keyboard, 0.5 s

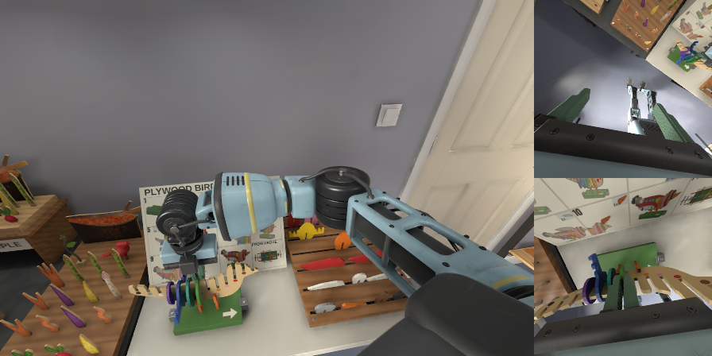R -167 482 312, 0 100 1, 99 0 16, 5. L -401 140 12, 0 100 0, 88 0 48, 110. Base. Head -28 32. Camera 600, 0 53 85, 100 0 0

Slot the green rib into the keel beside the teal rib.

R> f1 z15
